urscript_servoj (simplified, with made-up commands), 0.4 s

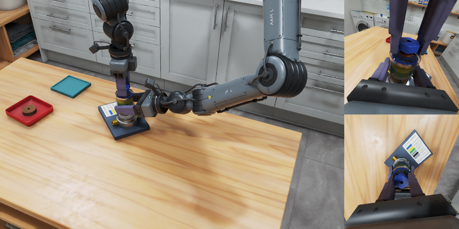R joints 81 8 -109 98 -71 -12 43, 369 4 164, 0 0 -100, -69 -73 0, 36. L joints 29 39 -101 95 32 2 -140, 373 -1 100, 55 -79 -26, -82 -57 0, 61. Torso joints 629. Base. Camera 802 849 809, -47 -63 -63, -81 59 1
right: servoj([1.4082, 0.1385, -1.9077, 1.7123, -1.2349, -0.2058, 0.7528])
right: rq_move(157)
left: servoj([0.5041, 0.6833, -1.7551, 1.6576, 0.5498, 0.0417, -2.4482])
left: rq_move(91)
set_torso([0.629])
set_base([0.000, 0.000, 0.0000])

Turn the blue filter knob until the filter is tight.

right: servoj([1.4184, 0.1375, -1.9179, 1.7153, -1.2230, -0.2005, 1.7187])
right: rq_move(172)
left: servoj([0.5053, 0.6841, -1.7550, 1.6599, 0.5492, 0.0397, -2.4487])
left: rq_move(107)
set_base([0.000, 0.000, -0.0004])
